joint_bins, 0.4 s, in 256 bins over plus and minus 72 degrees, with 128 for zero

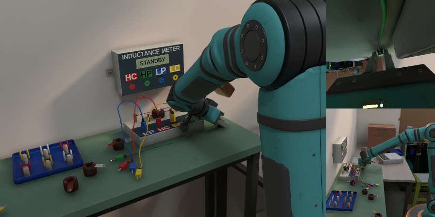R joints 23 6 114 -59 56 104, 609 -407 17, -5 -76 -65, 100 -6 0, 20. Camera -65 363 488, 74 -56 -37, -63 -78 -6

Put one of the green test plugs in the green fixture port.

129 127 126 135 128 121 1
